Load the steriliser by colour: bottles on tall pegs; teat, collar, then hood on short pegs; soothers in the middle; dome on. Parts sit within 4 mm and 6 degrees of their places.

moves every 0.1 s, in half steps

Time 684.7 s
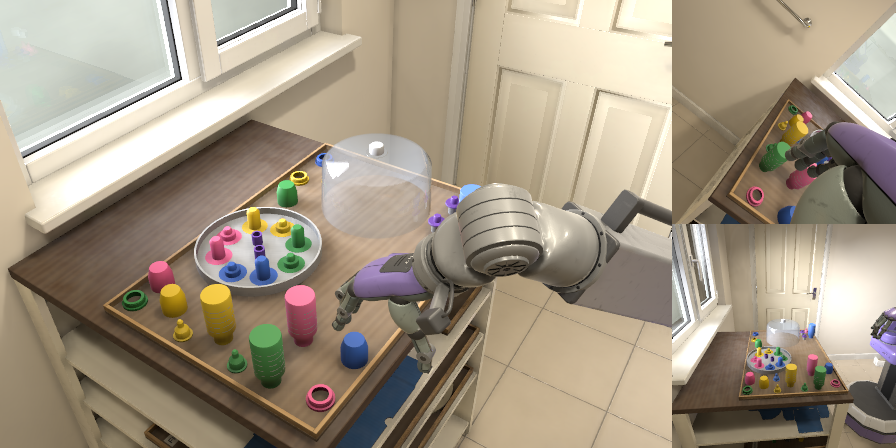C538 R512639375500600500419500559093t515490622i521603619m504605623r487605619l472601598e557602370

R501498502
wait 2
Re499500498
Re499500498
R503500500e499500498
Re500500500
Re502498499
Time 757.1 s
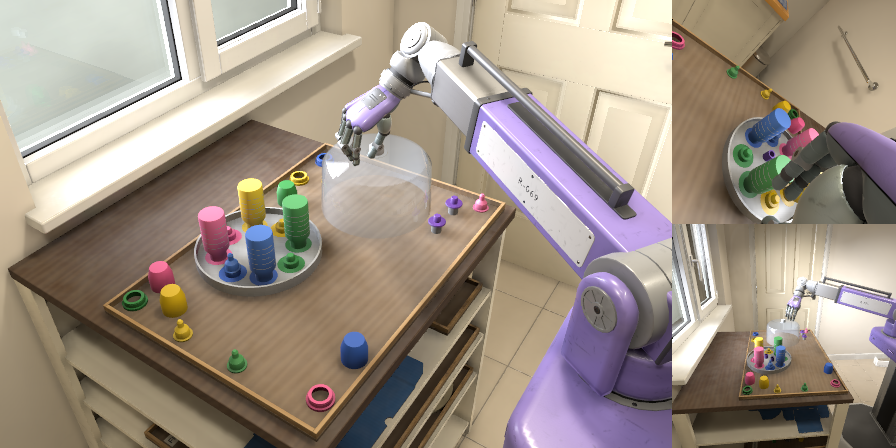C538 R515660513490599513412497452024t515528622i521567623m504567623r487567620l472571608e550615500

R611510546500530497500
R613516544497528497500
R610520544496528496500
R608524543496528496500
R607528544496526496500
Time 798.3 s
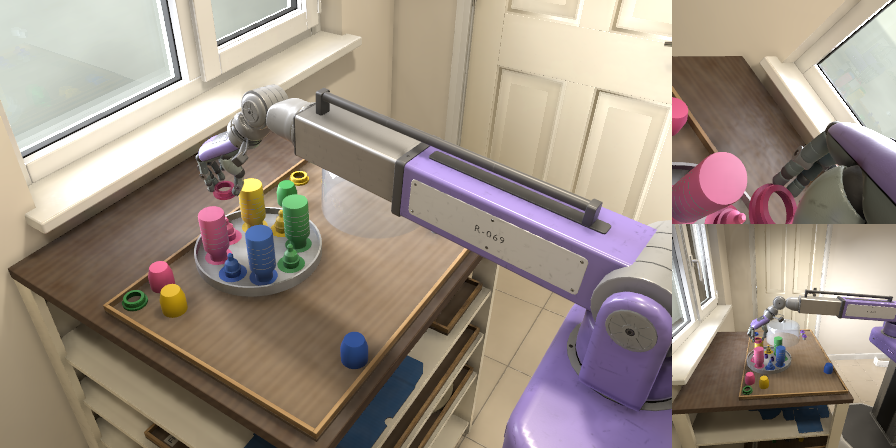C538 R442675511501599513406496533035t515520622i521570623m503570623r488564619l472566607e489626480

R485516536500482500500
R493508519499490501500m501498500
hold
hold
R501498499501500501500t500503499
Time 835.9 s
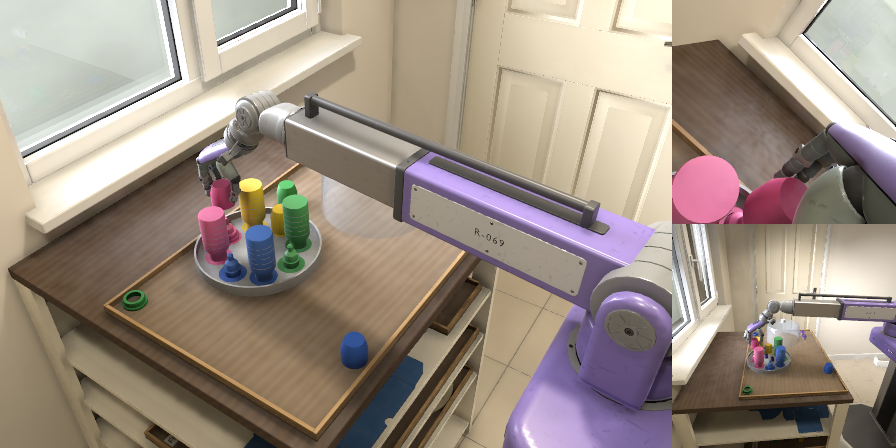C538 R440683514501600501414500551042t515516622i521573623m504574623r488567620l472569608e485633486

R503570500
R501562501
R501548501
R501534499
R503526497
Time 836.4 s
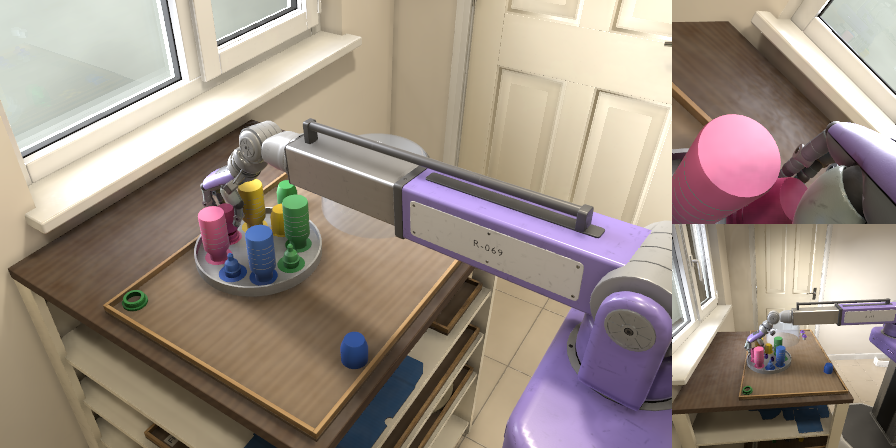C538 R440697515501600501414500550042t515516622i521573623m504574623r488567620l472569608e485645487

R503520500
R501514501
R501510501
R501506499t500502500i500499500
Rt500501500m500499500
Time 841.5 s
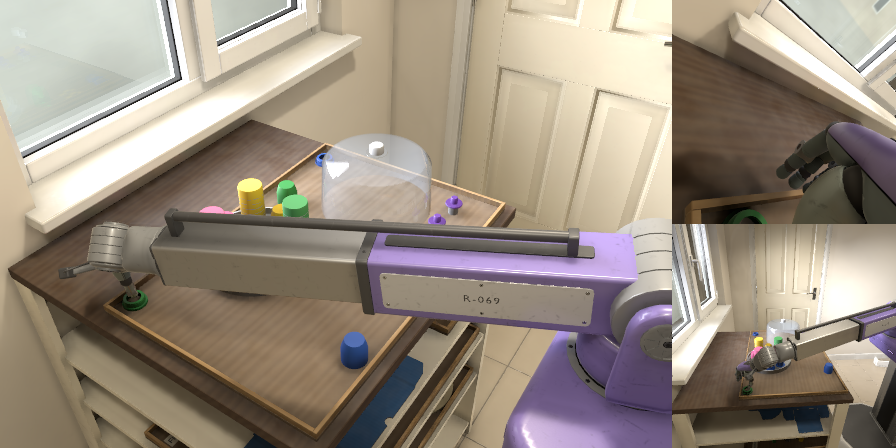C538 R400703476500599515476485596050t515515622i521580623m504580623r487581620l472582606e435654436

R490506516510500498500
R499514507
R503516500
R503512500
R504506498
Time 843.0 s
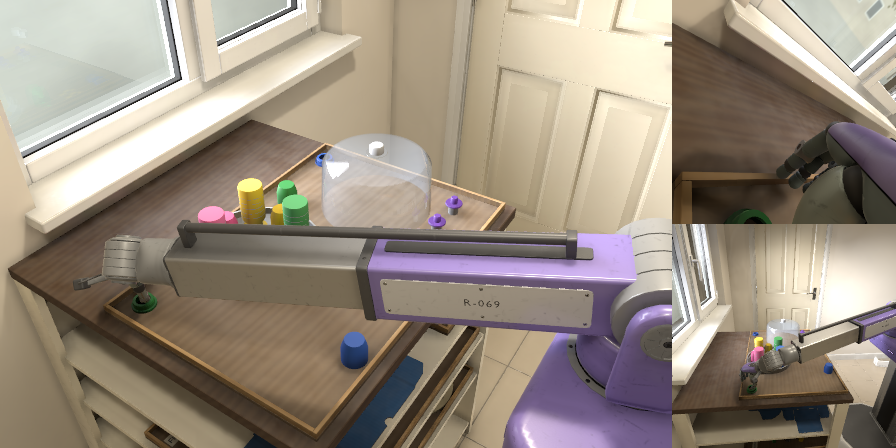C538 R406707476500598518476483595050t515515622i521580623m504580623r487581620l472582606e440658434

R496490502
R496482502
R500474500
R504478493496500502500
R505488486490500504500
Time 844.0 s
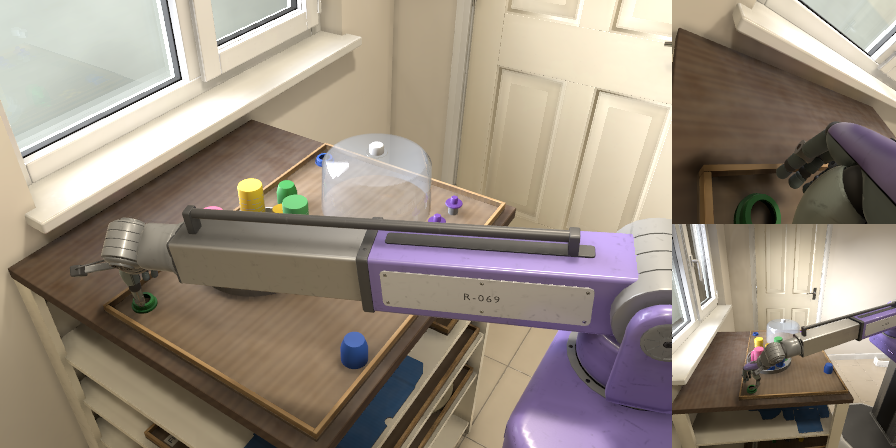C538 R406703468496600503476496597050t515515622i521580623m504580623r487581620l472582606e442651434

hold
hold
hold
R503504500
R503512500
R501520499
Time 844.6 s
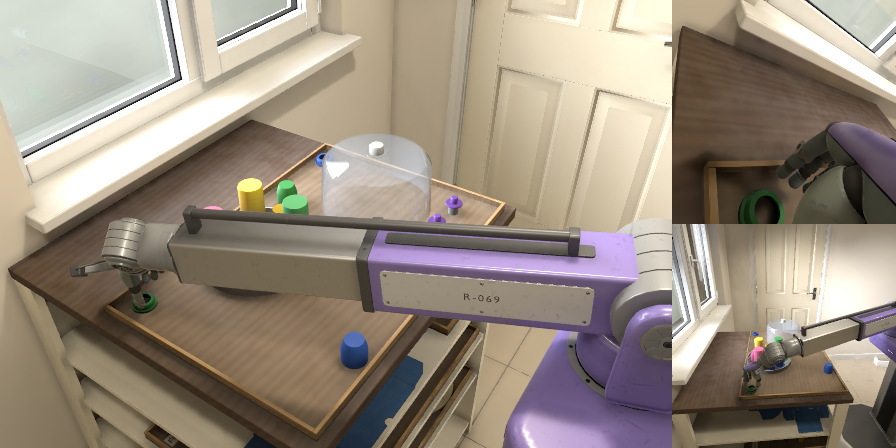C538 R406704468496600502476497597050t515515622i521580623m504580623r487581620l472582606e442652434

R503522500
R503520500
R503514500
R501510501
R503506500t500501500i500497500m500499500r500498500l500498500
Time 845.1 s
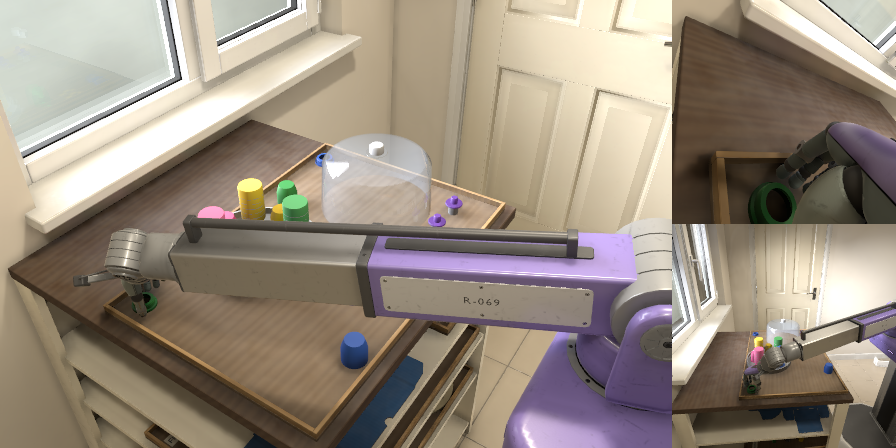C538 R406709468496600502476497597050t515515622i521580623m504580623r487581620l472582606e442656434

R503502500t500504500i500494500m500496500r500495500l500495501
R503498500l500496501
Ri500495500m500496500r500495500l500495501
Rt500502500i500496500m500496500r500494500l501495501
Rt500502500m500496500
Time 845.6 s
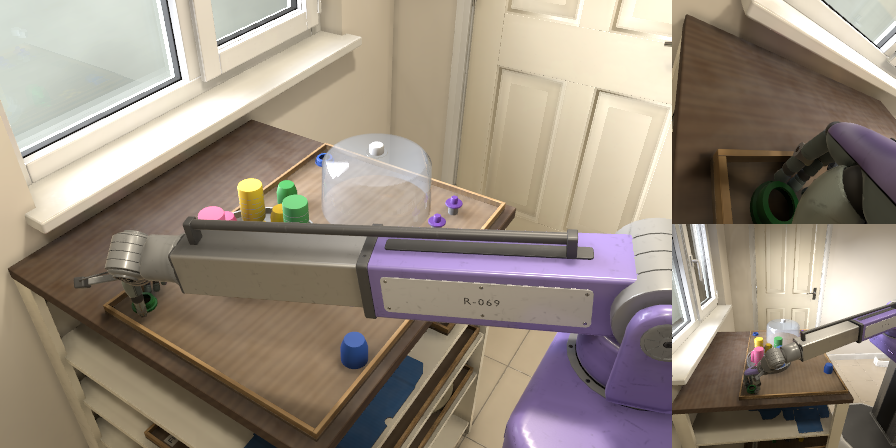C538 R406710468496600502476497597041t515518622i521573623m504575623r488574620l472575608e442656434

Rt500504500m500496500
Rt500506499i500498500m500499500r500497500l500497500
Rt501508498i500497500r500497500
Rt501509498i500495500m500498500r500496500l500497500
R503494500i499494499m500496499r500497500l500497500
R501486501t500507499i499493499m500495499r500497500
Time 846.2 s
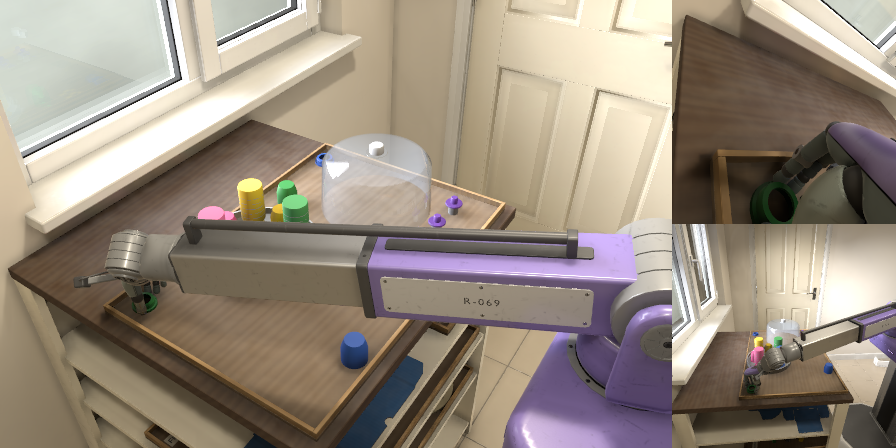C538 R406709468496600502476497597035t515522622i521571623m504573623r488567620l473569608e442656434

R503474503t500508499i499492499m500495499l500498500
R504456501t500510498i500493499
R509436503500504500500t501512497i500493499l500499500
R524416507499516501500t501514497i500492499m500496499r500499500l500499500
R543404516496530502500t501515497i500491499m500495499
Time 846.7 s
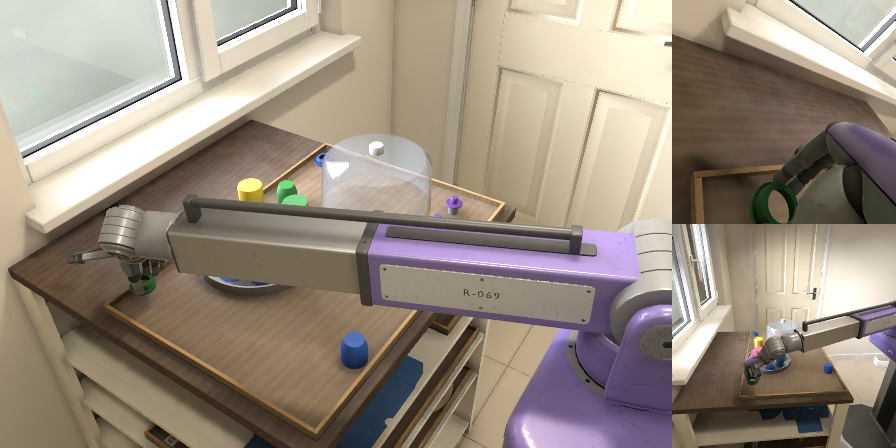C538 R408695469496600501482498598034t515522622i521571623m504572623r488565620l472567608e443646434

R564408523496546502500t501513497l500499500
R576420528496556502500t501510498i500493499m500496499
R584436531494560503500t501507498i499494499m500497499
R584446531494562503500t500506499i499495499
R587454531494562503500t500505499i499496499
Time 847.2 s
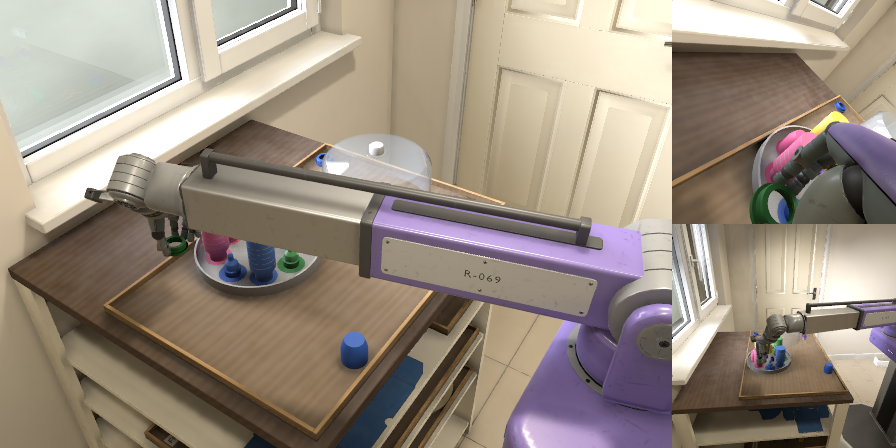C538 R426678475493600499529503596035t515521622i521570623m504571623r488565620l472567608e449629439

R586460529494562503500t500504500m500498500
R586468529496562504500i500497500
R584472531496562504500t500507499i500496500
R586480529496562504500
R587484531497562506500t500506498i500497499
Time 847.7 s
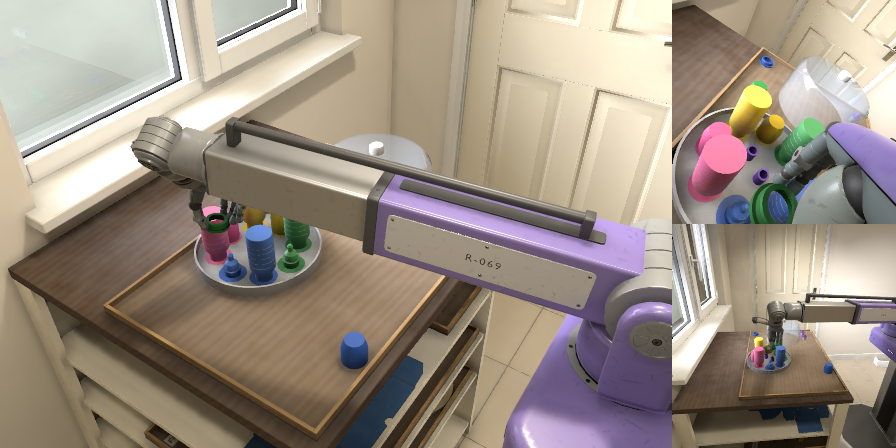C538 R446672482488599501572508569035t514521622i521570623m504572623r488565620l472567608e457622449

R586490529497562506500t501504499
R586494529499562504500
R586502529499562504500
R583508529500562506500t500507499i500496500
R577516527500556506500t500510498i500495499m500497499
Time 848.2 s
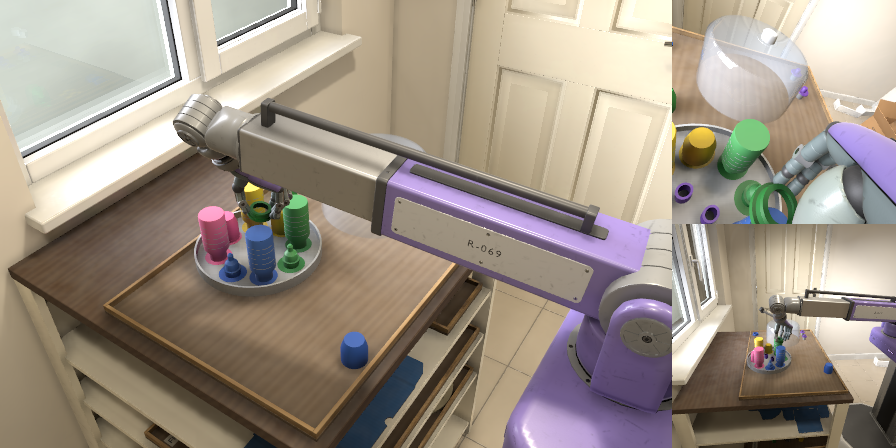C538 R466672489484598507596513524035t515521622i521571623m504571623r488565620l472567608e468621461

R567520523502548504500i500494499
R553518517500536503500t500508498i500495499
R537514513501526501500t501507499
R520508505501514501500t501508499
R510504501
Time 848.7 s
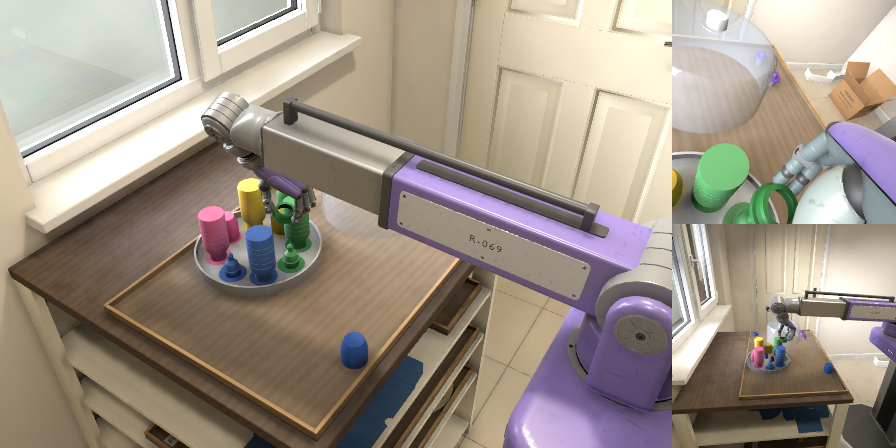C538 R475676493484598512599516501034t515521622i521570623m504571623r488565620l472567608e477624468

Rt501509498
Rt501508498
Rt501507499
hold
Rt500507499
hold
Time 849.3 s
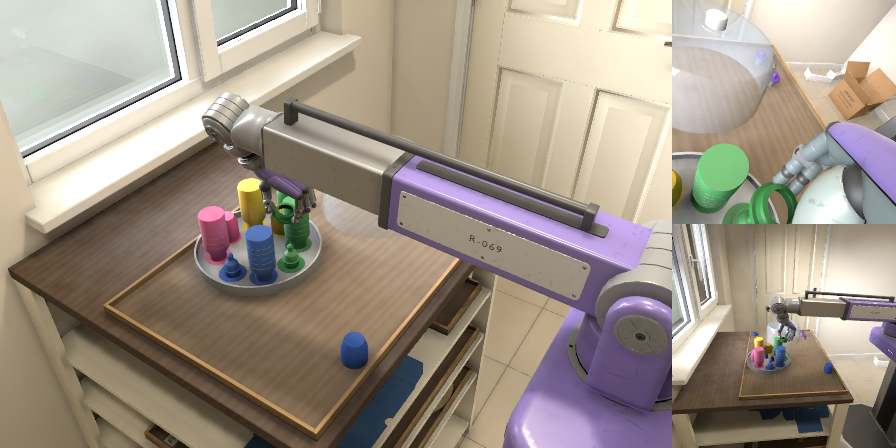C538 R475676493485598512599515501035t515521622i521570623m504571623r488565620l472567608e477624468

R501500499
Rt500506499i499496500
hold
hold
Rt500505499i500497499m501498499
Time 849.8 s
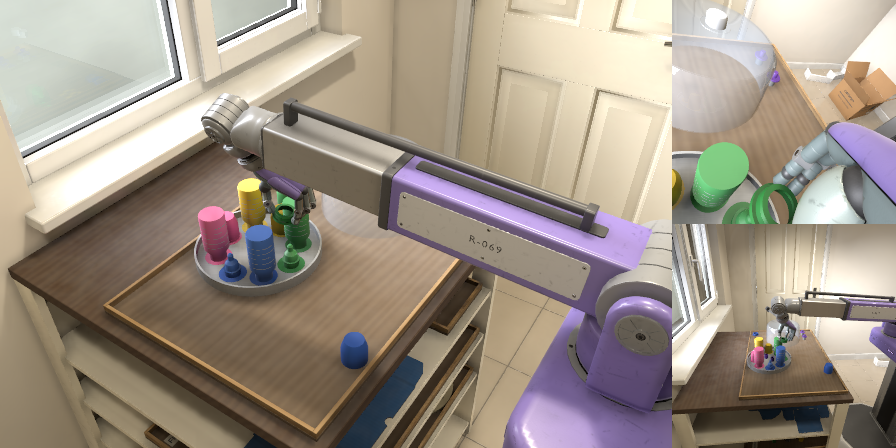C538 R475676492485598512599515501035t515521622i521570623m504571623r488565620l472567608e477624468

R503506500499502499500t500504499
R501520501496502496500
R503538503493504493500i500497500
R503552503490504493500t501509498i500495500
R503562503490506493500t501514497i500493499m500496499
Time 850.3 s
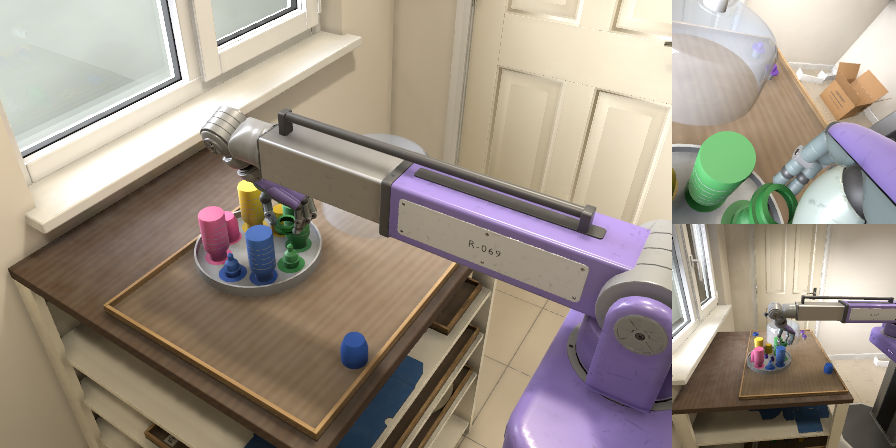C538 R476685493489599507599511498035t515521622i521570623m504571623r488565620l472567608e475630471

R501570501488504492500t501513497
R503566503491504492500t501510498i500494499r500499500
R503556503493504493500t501508498i499495499m500497499
R503542500496504496500t501508499
R503530500497502497500
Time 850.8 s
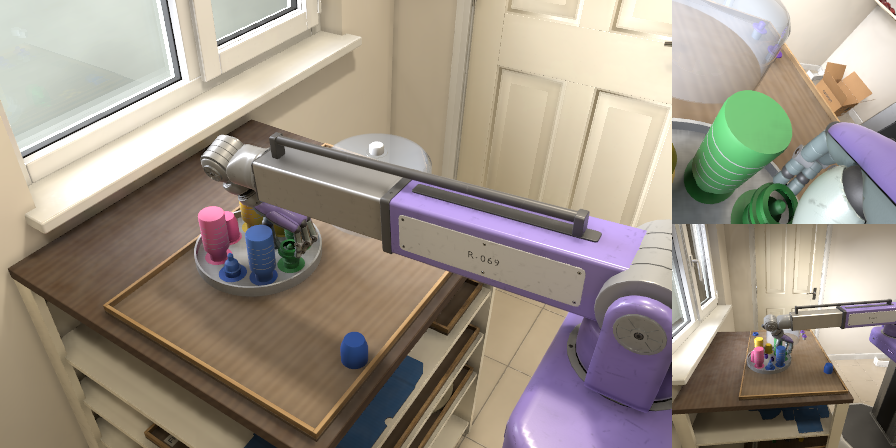C538 R476699493495600502600505494034t515521622i521570623m504571623r488564620l472567608e471644475

R503522500497500497500
R501516501t501509498
R501514501
R503510500
Rt500508499m500497500
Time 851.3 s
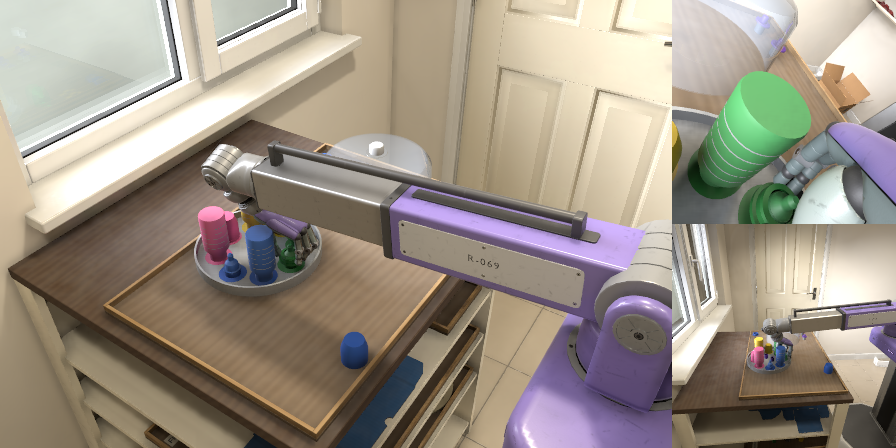C538 R476703493496600501600504494034t515522622i521570623m504571622r488564620l472567608e470649476

R501500499
hold
Rt501507498
Rt501506499i500496500
Rt500504499i500497500m500498499
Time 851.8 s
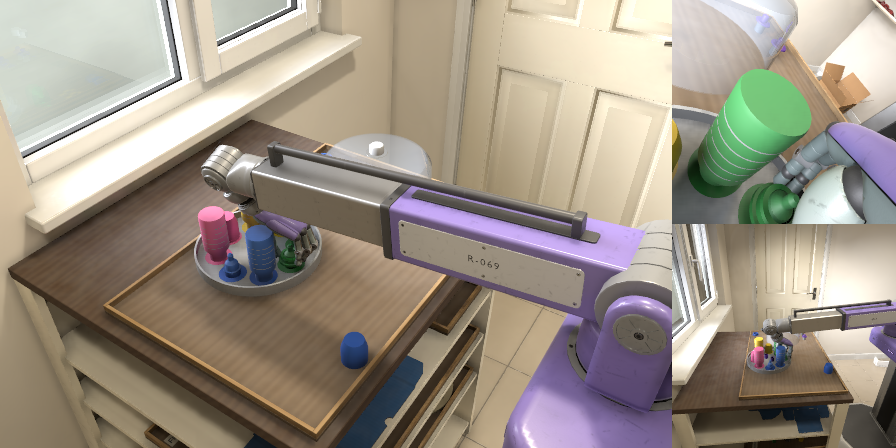C538 R476703493496600501600504494035t515521622i521570623m504571623r488564620l472567608e470649476

R501502501
R501508501t500504499
R501510501i500498500
R503508500t500503500m500499500
Rt500501500i500499500
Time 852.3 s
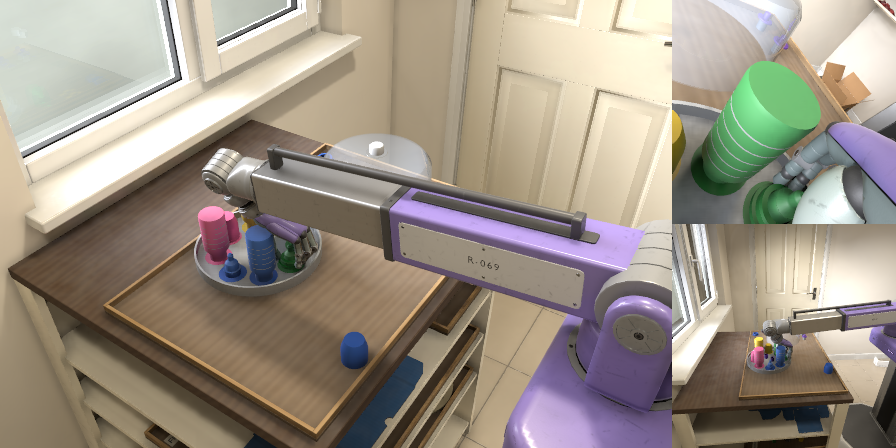C538 R476705493496600501600504494036t515520623i521571623m504572623r488564620l472567608e470651476

Rt500499500i500500499m500501500
Ri500501500r500501500l500501500
Rt500499500m500501500r500502500l500502500
Rt500499500i500502500m500502500
Rt500497500i500503500m500504500r500504500l500504500
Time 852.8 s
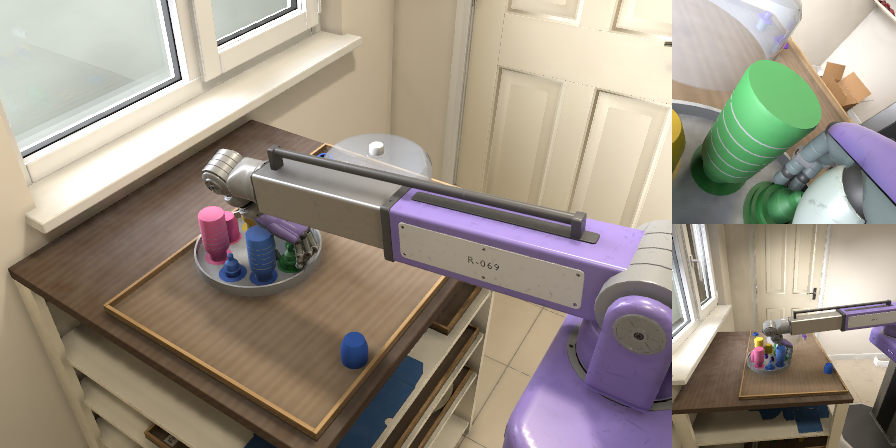C538 R476705493496600501600504494039t515519623i521572623m504573623r488566620l472568608e470651476

Rt500495500i500507500m500506500r500508500l501506500
Rt500498500i500506500m500504500r500510500l500509499
Rr500510500l500509499
Ri500501500
hold
R503496500r500505500
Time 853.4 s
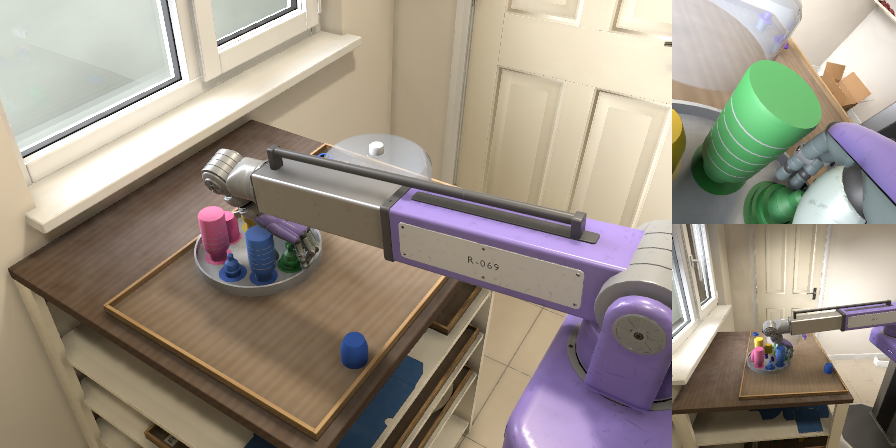C538 R476705493496600501600504494047t515516623i521579623m504578623r488575619l472580607e470651476

R503486500
R503470500501500501500r499505500
R503448500503498506500
R504428498504498507500r499500500
R504408498506496511500r500499500
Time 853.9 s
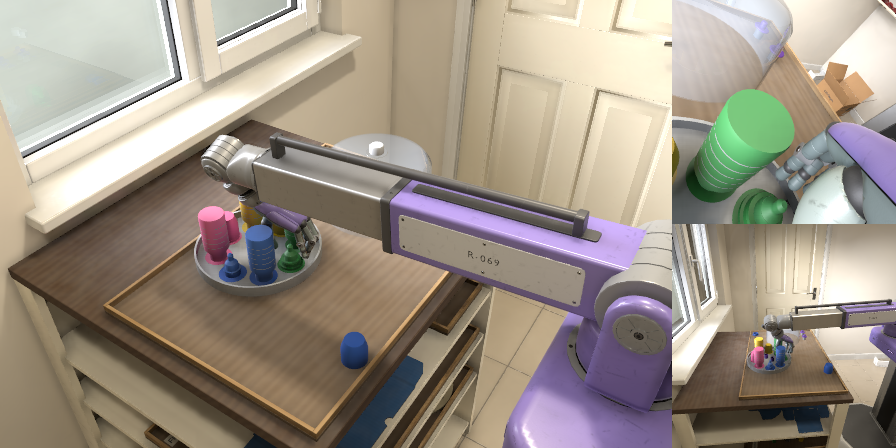C538 R476696493494600502600506495047t514516623i521578623m504578623r487580619l472580607e472643475

R503396500509494514500t501498500i500502500m500503500r501501500l500503499
R503398511509486514500t501495500i500506500m500506500r501505500l500506499
R501412528506480508500
R497436552501472501500
R495456569497466497500
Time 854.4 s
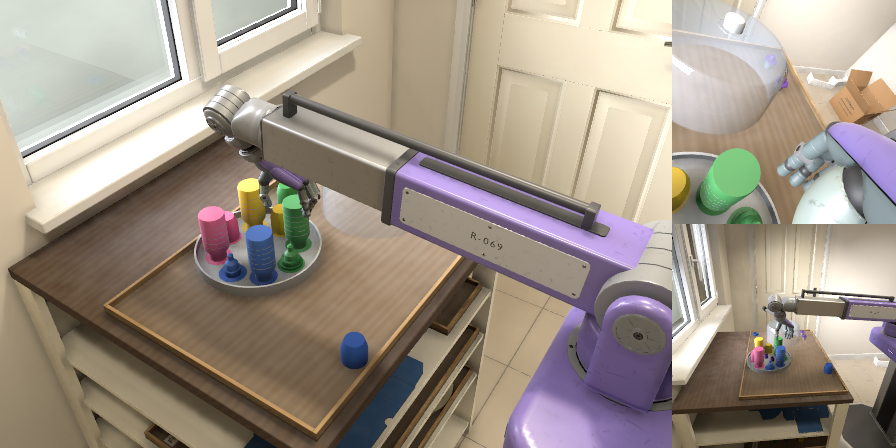C538 R475674498485599505599514508057t515512623i521584623m504584623r488584619l472585605e476623475

R493474577497462497500
R495480578497460497500
R493488577499460499500
R493492577499460499500
R493498577499460499500
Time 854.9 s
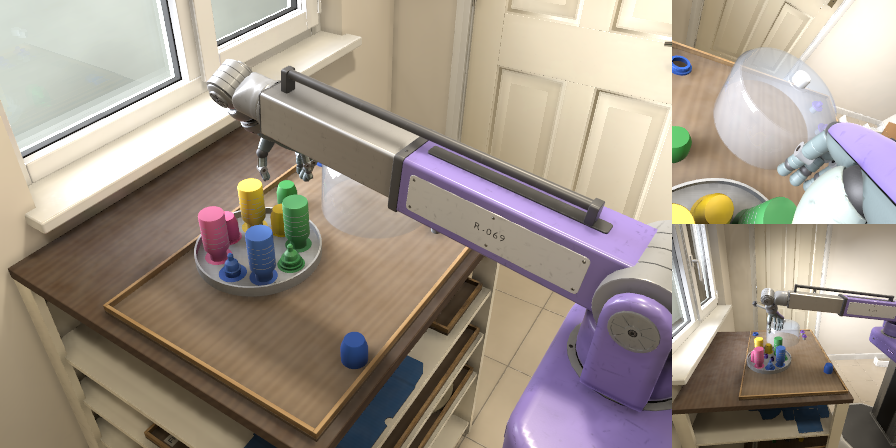C538 R473670517487599497591513540057t515512623i521584623m504584623r488585619l472586605e475619488

R493500577500460497500
R495508575500460497500
R495514575500460497500
R495522575499462499500
R493532577499462499500
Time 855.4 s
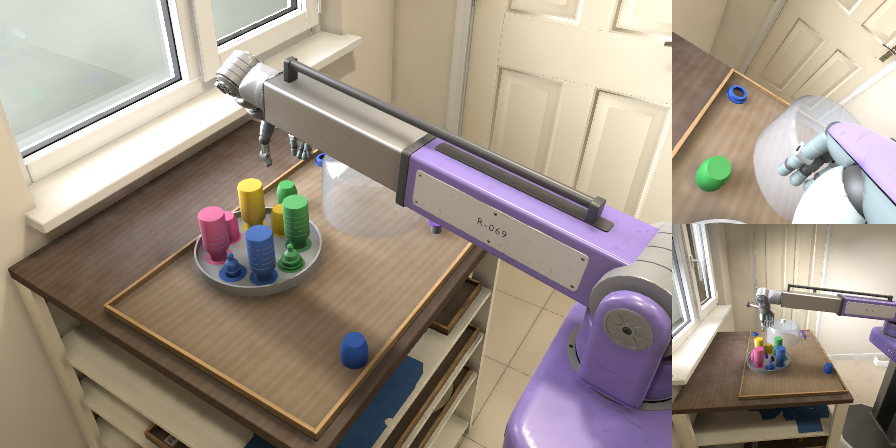C538 R471672535492599492573512567057t515512623i521584623m504584623r488585619l472586605e476621500

R492548575500460497500
R493566571501462499500
R496576554501472499500
R497578535500480500500
R499566518
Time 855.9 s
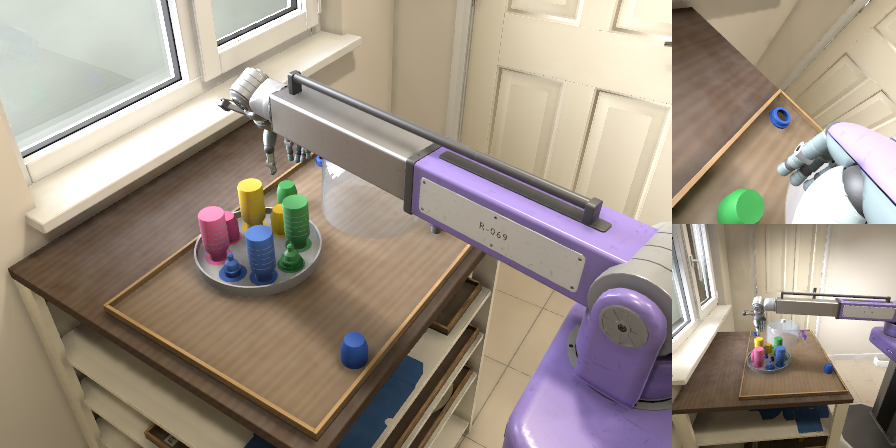C538 R470688550497599489553511584057t515512623i521584623m504584623r488585619l472586605e477634512

R502548507501496501500
R501524501
hold
hold
R501498499
hold
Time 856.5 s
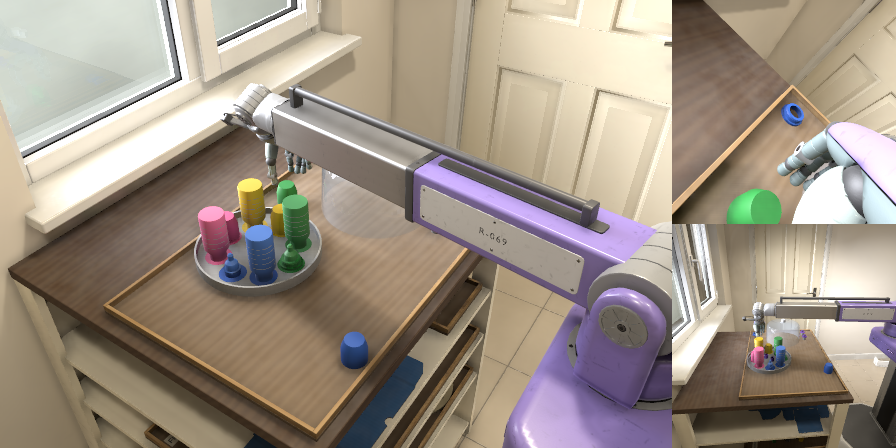C538 R469694551496599490551511585057t515512623i521584623m504584623r488585619l472586605e478640512

R501506499
R501518499
R501530499
R503536497
R503536497
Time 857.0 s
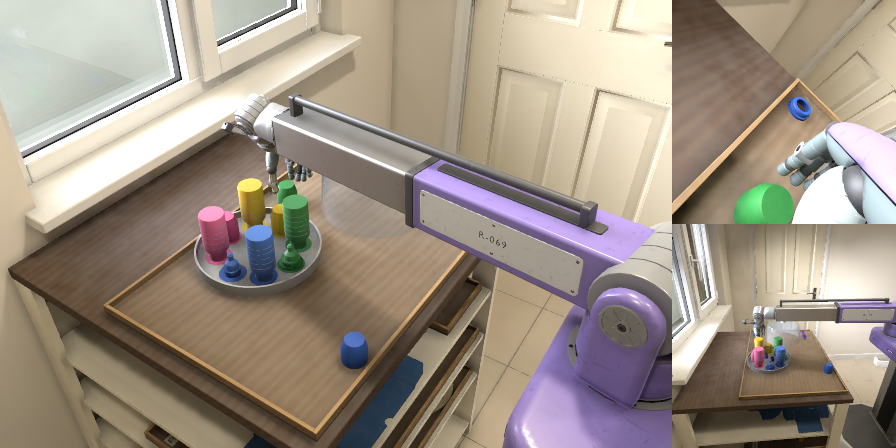C538 R469701551496599490551511585057t515512623i521584623m504584623r488585619l472586605e478645512

R501532499
R501524501
R503518500
R504512498
R501508499
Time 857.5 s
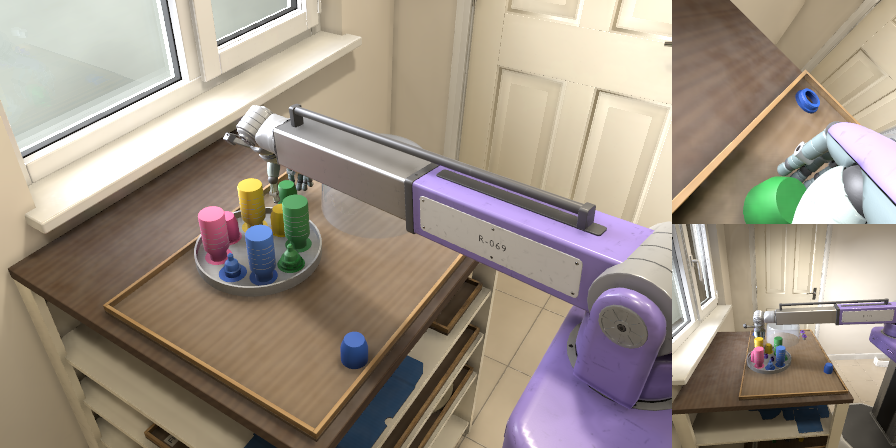C538 R470706551496599490551511585057t515512623i521584623m504584623r488585619l472586605e478650512

R501504499
R501502499
Rt500504500i500502500m500498500r500498500l500498500
Rt500507500i500498500m500495500r500495500l500496501
Ri500494500
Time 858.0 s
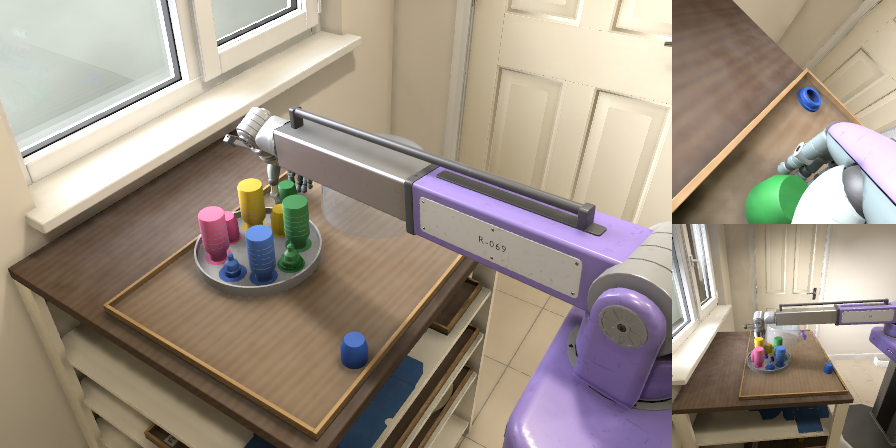C538 R470707551496599490551511585051t516516623i521584623m504581623r488582619l472583606e478651512

Rt499503500i500491500m500495500r500495500l500495501
Rt499500500i500492500m500495500r500495500l500499500
Ri500500499l500498500
Ri500500499l500498501
Rt500498499i500495500r500498500l500496501
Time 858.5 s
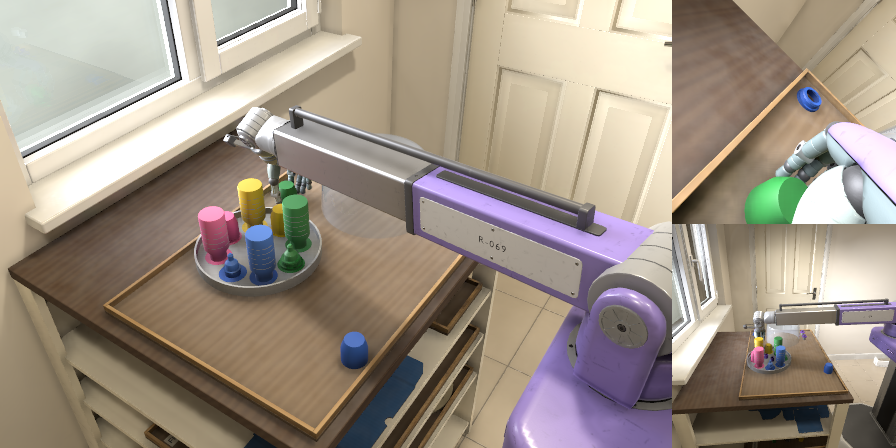C538 R470707551496599490551511585045t515516623i521578623m504576623r488576619l472579607e478651512

Rt501503499i500491500r500495500l500493501
Rt501508498i500493500m500497499r500499500l500498500
Rt501512498i500492499m500497499r500494500l500494500
hold
R500494500t501511498i499490499m500496500r500494500l500494500
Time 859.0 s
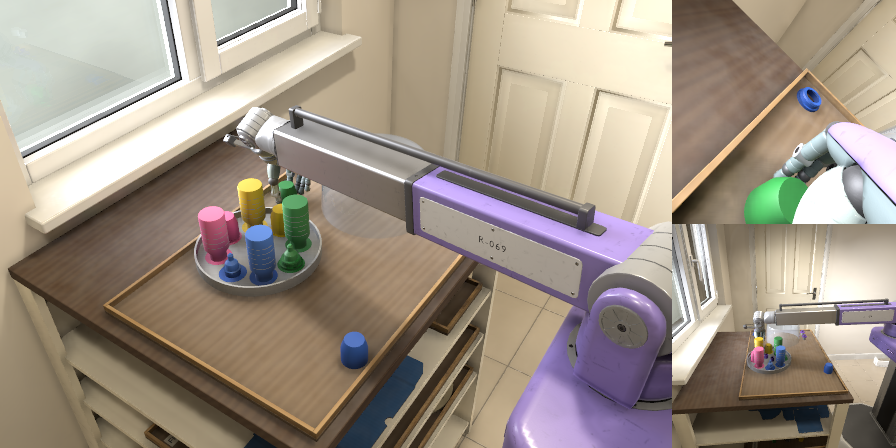C538 R470707551496599490551511585041t515518622i521573623m504574623r488570619l472571607e478651512

R500486500r500496500
R503474500t501508499i499491499
R504456498t500506499i500493499m500498499
R503436497t500505499i500494499
R503410489500506500500t500504500i500495500m500499500
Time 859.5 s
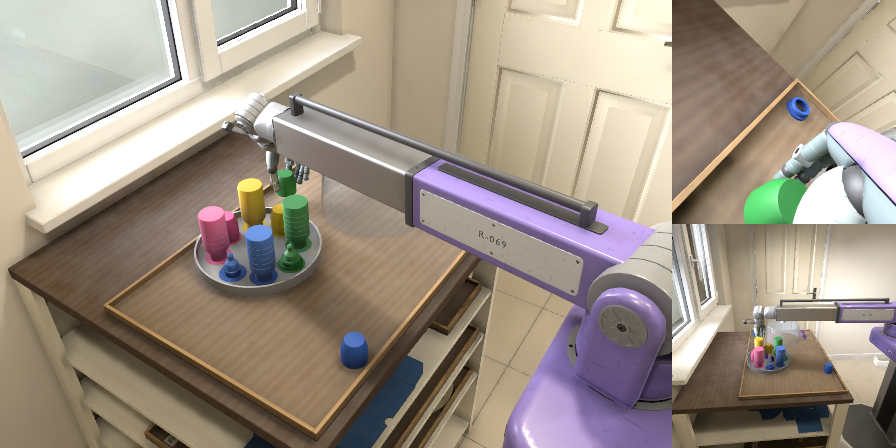C538 R470697551496599490551511585042t515516622i521572623m504573623r488566619l472568607e478644512

R504396479499512501500t500503500i500496500
R506392459497522503500m501500500
R509406445497532506500t500503500
R511426433497538506500t501502500i500497500
R511446430497540506500
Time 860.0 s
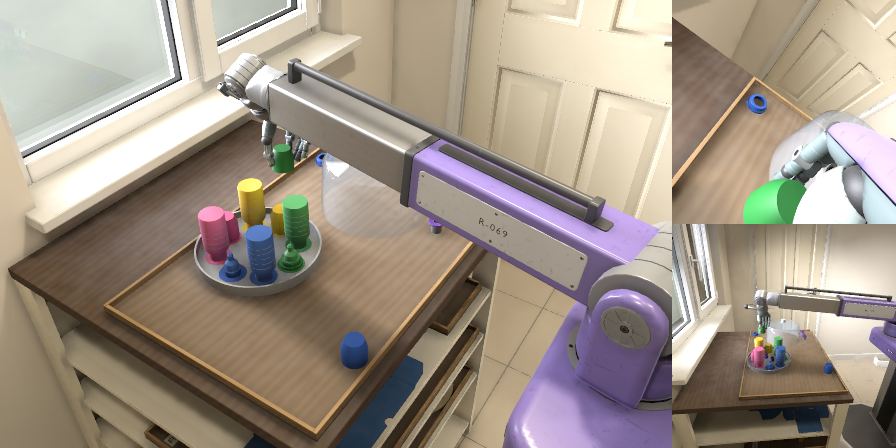C538 R471675539490599490569514571043t515515622i521572624m505574623r488566619l472568607e477624505

R511460428496540504500
R511472428496542504500
R511480428499542504500
R510486426499542504500
R511492425497542506500
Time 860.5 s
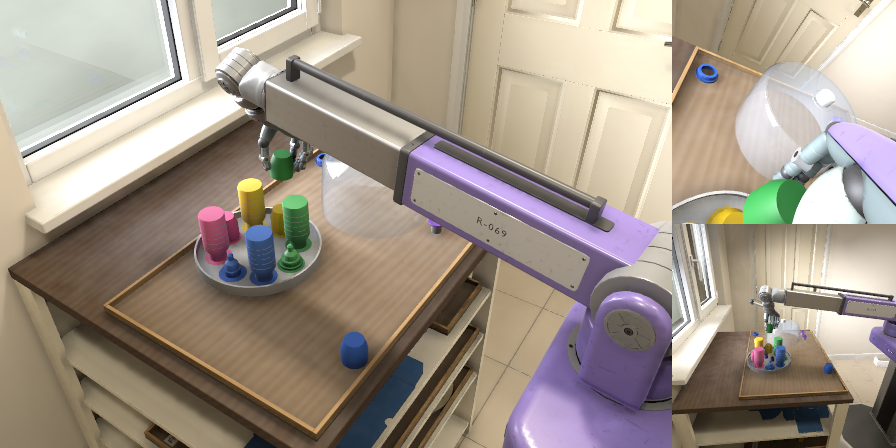C538 R473669522483598494589518543043t515515622i521572624m505574623r488566619l472568607e477617494

R511496428497542506500
R511500428499540507500
R511502428500540506500
R511506428500542506500
R511508428500542506500
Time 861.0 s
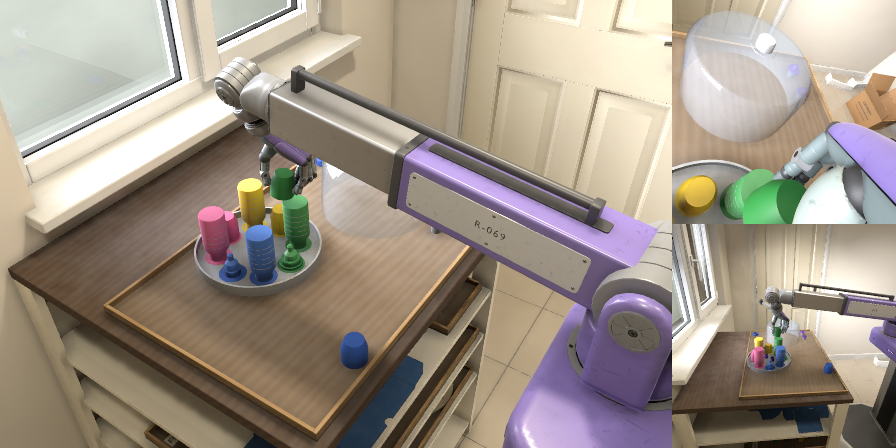C538 R474670504477597501597523510043t515515622i521572624m505574623r488566619l472568607e479617482

R510512435500538506500
R509512442502532504500
R506514456500524503500
R506512467500518503500
R505508483499510501500
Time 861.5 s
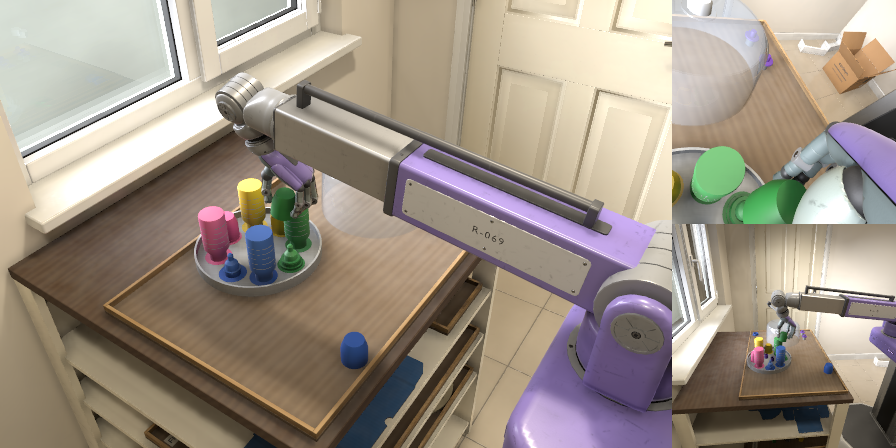C538 R476673493475596508596526489043t515515622i521572624m505574623r488566619l472568607e481619474

hold
hold
hold
R503514500499500499500
R501532501497502494500
